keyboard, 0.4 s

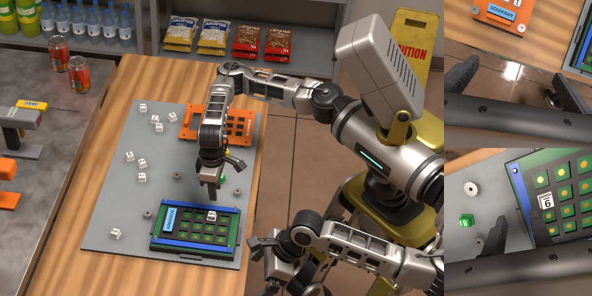R 24 1375 1221, 8 100 -2, -23 0 -97, 34. L 117 1238 838, -43 90 1, 3 0 100, 110. Base. Camera 1472, 2 70 71, 100 -3 0

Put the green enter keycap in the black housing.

R> d16 f5 w94 i1 e11 j4
